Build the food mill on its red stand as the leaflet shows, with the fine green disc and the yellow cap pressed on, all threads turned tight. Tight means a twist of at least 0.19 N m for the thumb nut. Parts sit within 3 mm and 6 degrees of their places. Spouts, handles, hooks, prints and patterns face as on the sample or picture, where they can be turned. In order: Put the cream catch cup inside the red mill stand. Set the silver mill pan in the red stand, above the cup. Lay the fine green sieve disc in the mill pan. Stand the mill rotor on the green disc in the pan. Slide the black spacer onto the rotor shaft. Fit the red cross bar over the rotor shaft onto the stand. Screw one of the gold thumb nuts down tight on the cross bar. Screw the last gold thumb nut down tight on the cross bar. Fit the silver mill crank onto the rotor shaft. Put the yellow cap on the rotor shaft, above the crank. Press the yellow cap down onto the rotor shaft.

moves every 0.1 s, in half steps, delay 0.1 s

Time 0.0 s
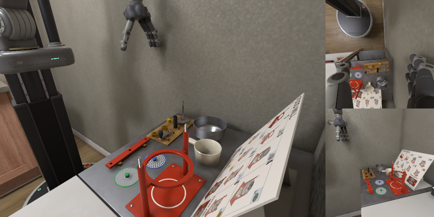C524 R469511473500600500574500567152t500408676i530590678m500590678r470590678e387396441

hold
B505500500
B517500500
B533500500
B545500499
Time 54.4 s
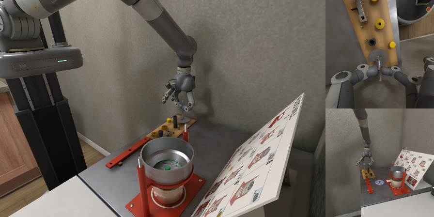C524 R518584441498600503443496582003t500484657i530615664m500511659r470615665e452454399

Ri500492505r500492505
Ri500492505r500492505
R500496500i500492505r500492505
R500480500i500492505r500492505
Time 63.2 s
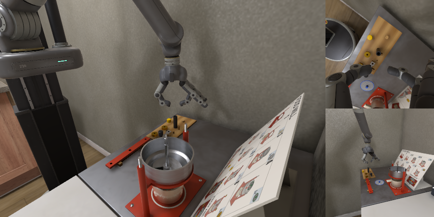C524 R508575425504600500599496485037t500468658i530625657m500529660r470624658e443430409

R502544518
R501528509
hold
R500500500
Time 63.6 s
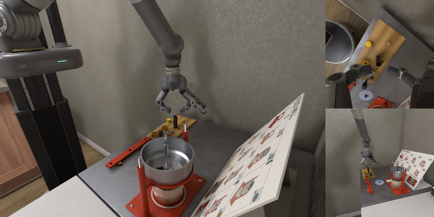C524 R508581428505600500599495486037t500468658i530625657m500529660r470624658e446434411

hold
hold
hold
R499522498t500501499m500499500r500501499
R498544497t500504498i500498502m500494498r500499501
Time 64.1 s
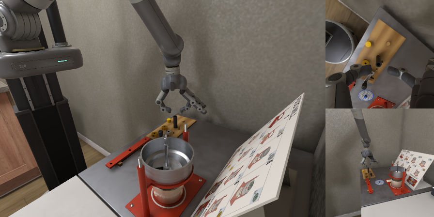C524 R508582427505600500599495486037t500468658i530625657m500529660r470624658e447435411

R498550497t500501500i500499500m500499500r500501499
R499538498t500504499i500498502m500494498r500499500
R497520499500500500500t500502501i500501499m500499501r500502498
Rt500502499m500497499r500502498
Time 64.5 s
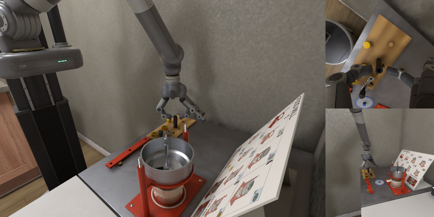C524 R508591427504600500599496485030t500471657i530621660m500525659r470621661e450441412

Rt500505498i500499501m500492497r500500499
Rt500501500i500503497m500498500r500504496
Rm500503502
Rm500505503
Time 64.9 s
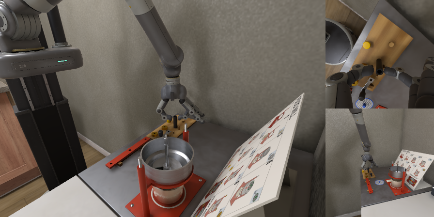C524 R508591427504600500599496485022t500474657i530621660m500520657r470618663e450441412

Rt500503501m500497502
Rt500505500m500496500
Rt500506500m500495500
Rt500505500m500495500
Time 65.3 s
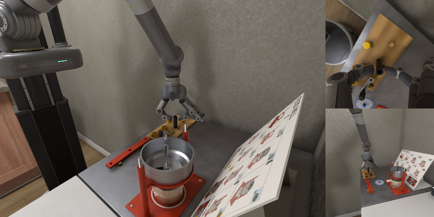C524 R508591427505600500599495485021t500476658i530621660m500520660r470620661e450441412

Rm500495500
Rt500503500m500495500
Rt500500499i500503497m500497498
Rt500503497i500499500m500492495r500501499
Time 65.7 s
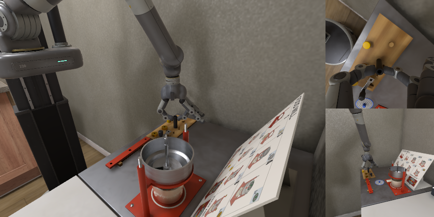C524 R508591427505600500599495485014t500479658i530621660m500517661r470620661e450441412

Rt500506495i500496503m500488492r500497502
Rt500507495i500493505m500488493r500494505
Rt500509496i500494504m500487494r500494504
Rt500508497i500497502r500496503
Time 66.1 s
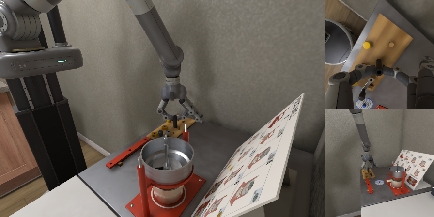C524 R508591427505600500599496485012t500480656i530611668m500515659r470613667e450441412

R500496500i500499500r500497502
R500482500r500495503
R500464500r500497502e487476492
R498448494i500504497r500497502e480466487
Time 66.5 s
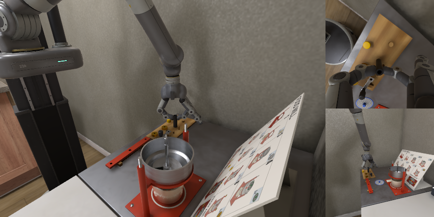C524 R508589427505600500599495485012t500480657i530603673m500515659r470608670e449438411

R497436485r500496502e473456484
R496422469r500498501e463448476
R494408451r500498501e454442466
R490410430r500497502e448446458
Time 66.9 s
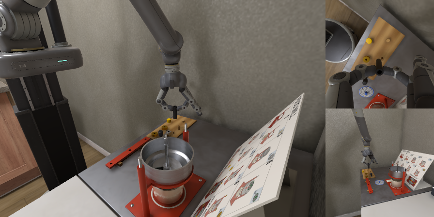C524 R507573422505600500599495485012t500480657i530602674m500515659r470604672e440427406

R489420414501502502500e449454452
R488432405e451464451
R487438401r500500499e455470453
R486446395e458478454
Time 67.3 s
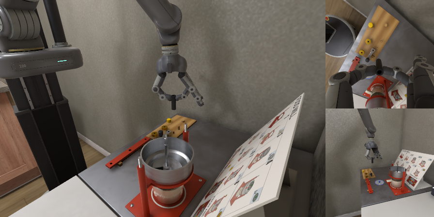C524 R505556403505600500599495485012t500480657i530602674m500515659r470601674e429418396

R488450391498502501500r500500499e460484454
R487458389r500496502e464490456
R487460389r500494503e466494460
R487466389e471500459
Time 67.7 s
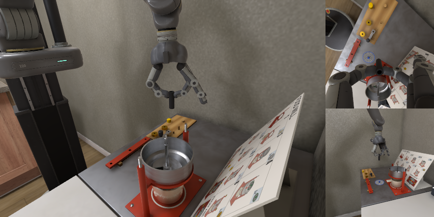C524 R502546379505600499599495484012t500480657i530602674m500515659r470600674e421415386

R486470387500502500500e475504459
R486476387e479510461
R487482393
R489488407
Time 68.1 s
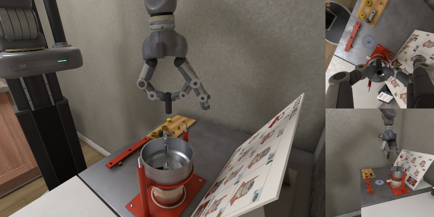C524 R499540355505600500598495483012t500480657i530602674m500515659r470596676e416417377

R492496422500502500500
R493504442
R495508460
R497506481
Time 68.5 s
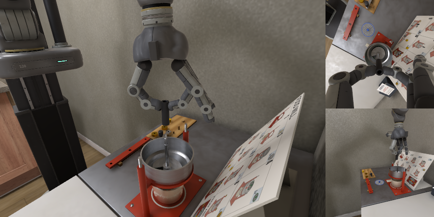C524 R497539339504600500598496483012t500480657i530602674m500515659r470596676e415421372

hold
hold
hold
hold
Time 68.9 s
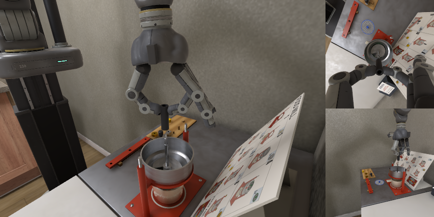C524 R497540338504600500598496482012t500480657i530602674m500515659r470596676e415421371

R499518503
R501534504
R501536502
R500532500
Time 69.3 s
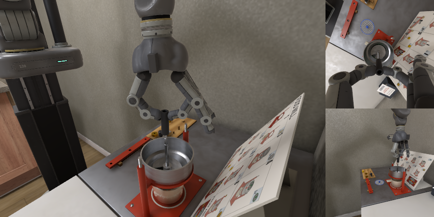C524 R497545338504600500598496482012t500480657i530602674m500515659r470596676e417423370

R500532500
R500536500
R500544500
R500550500
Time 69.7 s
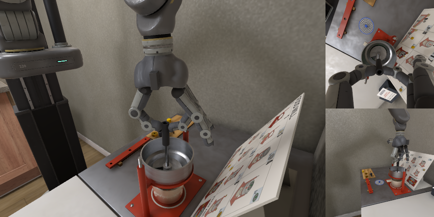C524 R497554338504600500598496482012t500480657i530602674m500515659r470596676e419427368

R500558500
R500560500
R500550500
R500532500
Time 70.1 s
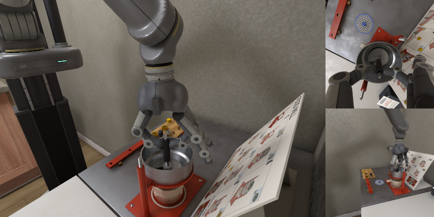C524 R497566338504600500598496482012t500480657i530602674m500515659r470596676e423434366

R499514498
hold
hold
R500500500
hold
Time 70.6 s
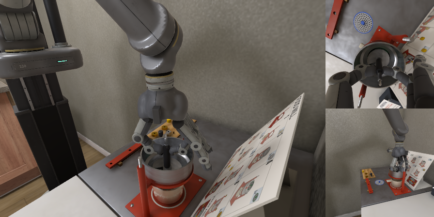C524 R497568338504600500598496482012t500480657i530602674m500515659r470596676e423435366

hold
Rt500504499i500503498m500493497
Rt500499500i500501500m500499500
Rt500498500m500501500
Rt500497500m500502500
Rt500497499m500504499
Rt500492500i500507496m500509500r500508496
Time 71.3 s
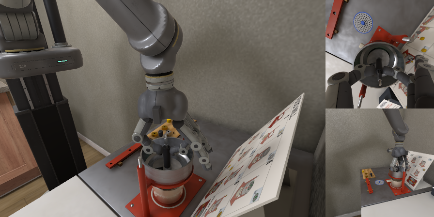C524 R497568338504600500598496482016t500477657i530602674m500517660r470596676e423435366

Rt500489501i500513491m500512500r500517490
Rt500492501i500511492r500522486
Ri500510493
Rt500499500i500511491r500512491
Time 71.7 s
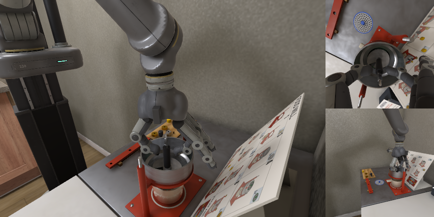C524 R497568338504600500598496482036t500469658i530613667m500529660r470613666e423435366

Ri500510492r500508494
Ri500507494r500506495
hold
Rt500500501i500501499
